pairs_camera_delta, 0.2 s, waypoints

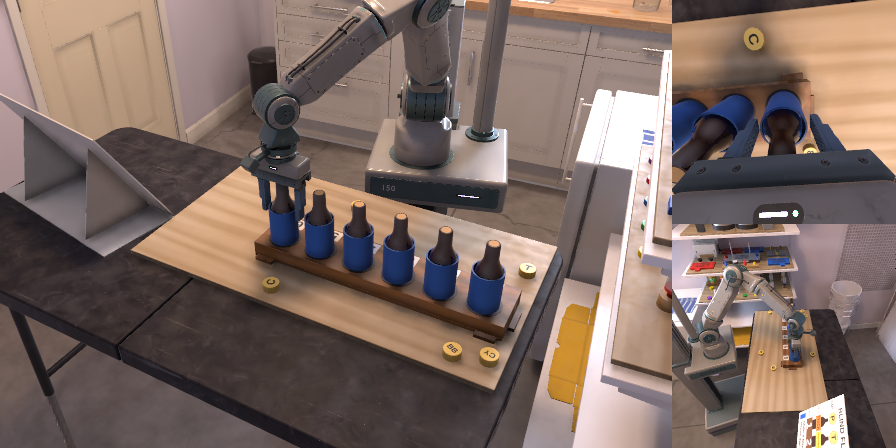R -107 -32 1306, 1 82 57, -87 -27 40, 69. Base. Camera 851, -1 -81 -58

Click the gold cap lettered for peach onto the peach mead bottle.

position x=+1 y=-14 z=-9 | base forward=+0 left=+0 turn_left=+0.0
